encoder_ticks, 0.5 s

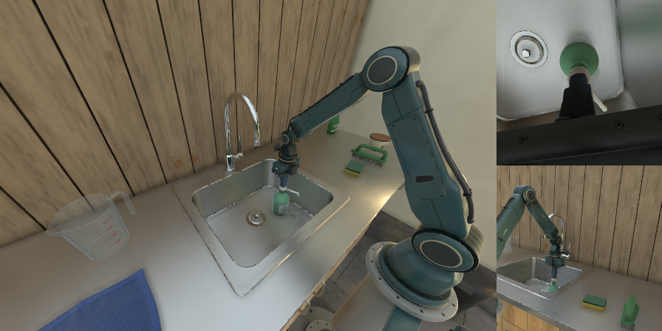R joints 3 32 109 0 38 0, 441 -20 170, 1 0 -100, -5 -100 0, 0. Camera 89 446 645, 65 -51 -56, -61 -79 0
2077,2418,3285,2049,2485,2050,0

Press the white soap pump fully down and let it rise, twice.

2077,2388,3276,2049,2523,2050,0
